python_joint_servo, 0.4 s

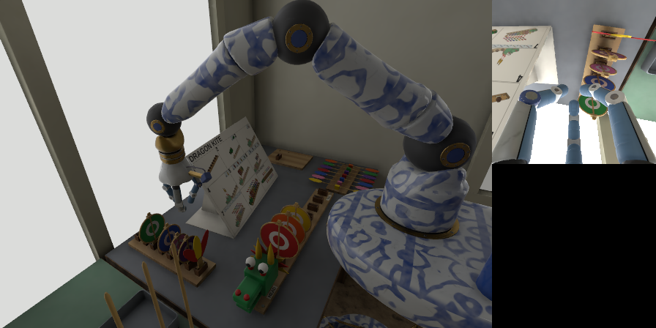R joints -30 48 -10 79 0 52 -45, 591 192 174, 8 -11 -99, 38 92 -7, 22, tips 0 -19 147, 16 10 147, -16 9 147. Torso joints 573. Base. Camera 114 580 592, 50 -73 -46, -84 -54 -4
arm.servo_j([-0.522, 0.836, -0.182, 1.375, -0.005, 0.905, -0.779])
arm.gripper.move(0.022)
arm.move_thumb(0.000, -0.019, 0.147)
arm.move_index(0.016, 0.010, 0.147)
arm.move_middle(-0.016, 0.009, 0.147)
torso.move(0.573)
base.move(0.000, 0.000, 0.000)

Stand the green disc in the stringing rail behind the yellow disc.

arm.servo_j([-0.546, 1.086, -0.213, 0.911, 0.009, 1.065, -0.626])
arm.move_middle(-0.016, 0.010, 0.147)
